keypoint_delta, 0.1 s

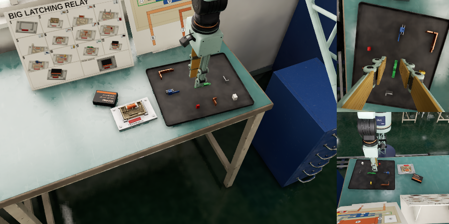R 127 891 822, -2 100 0, -35 0 94, 41. Camera 975, 2 81 59, 100 -2 0

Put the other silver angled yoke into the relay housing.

R559500525502500500503500501
